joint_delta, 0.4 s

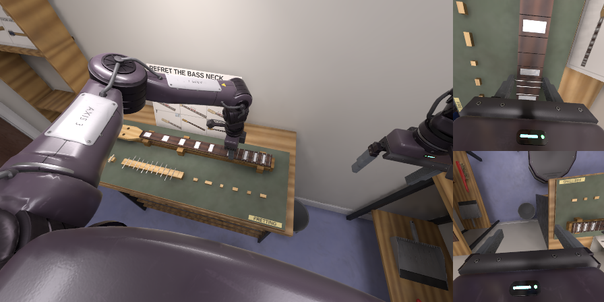R joints -22 134 25 119 -65 33 145, 420 -294 304, 0 0 -100, 0 100 0, 110. L joints 91 19 -114 75 -67 7 58, 544 107 81, 0 0 -100, 100 2 0, 59. Torso joints 836. Base. Head 16 54. Camera 127 17 676, 56 16 -82, 27 -96 0

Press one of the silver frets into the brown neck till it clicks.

R499500500499500500500500 L498497500496501499499490 B500500500
